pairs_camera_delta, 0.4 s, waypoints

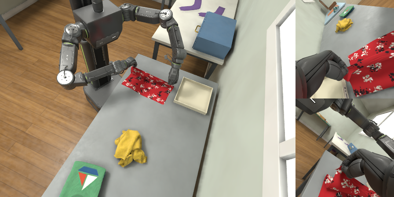R -116 -242 1210, 16 20 97, 57 -82 8, 0, tips 13 42 100, 18 48 106, 4 47 105, -11 43 103, -23 43 92. L 147 -114 1150, -8 46 88, 22 -86 47, 0, tips 13 -41 100, 14 -52 105, 4 -47 104, -10 -44 102, -24 -45 92. Base. Camera 1797, 10 -53 -84

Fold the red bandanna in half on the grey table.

R: position x=-7 y=+19 z=+8 rotation rx=+0.1 ry=+0.0 rz=+0.1 thumb thumb_x=+4 thumb_y=+23 thumb_z=-15 index index_x=-2 index_y=-20 index_z=-10 middle middle_x=+0 middle_y=-9 middle_z=-4 ring ring_x=+1 ring_y=-1 ring_z=+0 little little_x=+0 little_y=+2 little_z=+0 | L: position x=-10 y=+26 z=+5 rotation rx=-0.4 ry=-0.1 rz=-0.1 thumb thumb_x=+5 thumb_y=-21 thumb_z=-13 index index_x=+3 index_y=+20 index_z=-8 middle middle_x=+0 middle_y=+7 middle_z=-4 ring ring_x=+0 ring_y=+0 ring_z=+0 little little_x=+1 little_y=+0 little_z=+0 | base forward=+0 left=+0 turn_left=+0.0
